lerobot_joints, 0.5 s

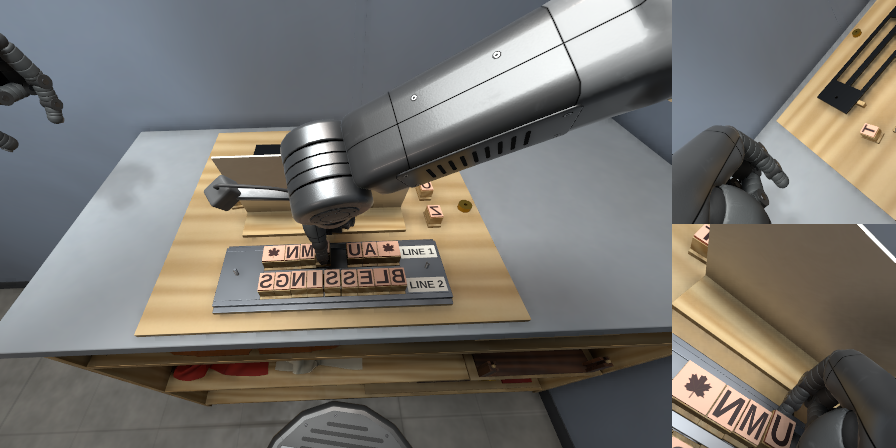R joints 139 3 -116 113 91 -58 100, 391 69 908, -16 -3 -99, 98 15 -16, 15, tips 14 25 124, 15 66 125, 6 45 62, -10 43 56, -22 42 51. L joints 149 84 -95 110 100 -94 19, 388 398 1107, 0 0 -100, -98 18 0, 25, tips 15 -19 124, 15 -75 125, 6 -43 74, -9 -40 65, -21 -39 60. Torso joints 193. Base. Head 7 42. Camera 147 12 1271, 63 9 -77, 12 -99 -2
{"right_j1.pos": 138.6, "right_j2.pos": 2.5, "right_j3.pos": -115.9, "right_j4.pos": 112.9, "right_j5.pos": 91.2, "right_j6.pos": -58.2, "right_j7.pos": 99.8, "right_grip.pos": 16, "right_thumb_x.pos": 14.4, "right_thumb_y.pos": 25.5, "right_thumb_z.pos": 123.9, "right_index_x.pos": 15.2, "right_index_y.pos": 65.6, "right_index_z.pos": 125.0, "right_middle_x.pos": 6.3, "right_middle_y.pos": 45.4, "right_middle_z.pos": 62.4, "right_ring_x.pos": -9.9, "right_ring_y.pos": 42.8, "right_ring_z.pos": 55.8, "right_little_x.pos": -21.8, "right_little_y.pos": 42.1, "right_little_z.pos": 50.6, "left_j1.pos": 148.8, "left_j2.pos": 83.8, "left_j3.pos": -95.5, "left_j4.pos": 110.5, "left_j5.pos": 99.7, "left_j6.pos": -94.5, "left_j7.pos": 19.2, "left_grip.pos": 26, "left_thumb_x.pos": 14.9, "left_thumb_y.pos": -19.0, "left_thumb_z.pos": 124.4, "left_index_x.pos": 15.2, "left_index_y.pos": -74.9, "left_index_z.pos": 125.4, "left_middle_x.pos": 6.3, "left_middle_y.pos": -43.1, "left_middle_z.pos": 73.9, "left_ring_x.pos": -9.4, "left_ring_y.pos": -39.9, "left_ring_z.pos": 65.4, "left_little_x.pos": -21.4, "left_little_y.pos": -39.1, "left_little_z.pos": 59.5, "t1.pos": 193.5, "forward.pos": 0.0, "left.pos": 0.0, "turn_left.pos": 0.0, "pan.pos": 6.9, "tilt.pos": 42.3}

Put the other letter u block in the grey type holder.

{"right_j1.pos": 139.4, "right_j2.pos": 1.4, "right_j3.pos": -116.0, "right_j4.pos": 117.6, "right_j5.pos": 82.2, "right_j6.pos": -59.5, "right_j7.pos": 109.8, "right_grip.pos": 1, "right_thumb_x.pos": 14.3, "right_thumb_y.pos": 28.0, "right_thumb_z.pos": 123.9, "right_index_x.pos": 15.1, "right_index_y.pos": 63.1, "right_index_z.pos": 125.0, "right_middle_x.pos": 6.3, "right_middle_y.pos": 44.6, "right_middle_z.pos": 63.2, "right_ring_x.pos": -10.3, "right_ring_y.pos": 42.2, "right_ring_z.pos": 56.1, "right_little_x.pos": -21.3, "right_little_y.pos": 41.6, "right_little_z.pos": 50.9, "left_j1.pos": 148.9, "left_j2.pos": 83.8, "left_j3.pos": -95.4, "left_j4.pos": 110.4, "left_j5.pos": 99.7, "left_j6.pos": -94.5, "left_j7.pos": 19.2, "left_grip.pos": 26, "left_thumb_x.pos": 14.9, "left_thumb_y.pos": -18.3, "left_thumb_z.pos": 124.4, "left_index_x.pos": 15.2, "left_index_y.pos": -74.8, "left_index_z.pos": 125.4, "left_middle_x.pos": 6.3, "left_middle_y.pos": -43.1, "left_middle_z.pos": 74.1, "left_ring_x.pos": -9.5, "left_ring_y.pos": -40.0, "left_ring_z.pos": 64.9, "left_little_x.pos": -21.3, "left_little_y.pos": -39.2, "left_little_z.pos": 60.0, "t1.pos": 193.0, "forward.pos": 0.0, "left.pos": -0.1, "turn_left.pos": 0.0, "pan.pos": 6.9, "tilt.pos": 42.3}
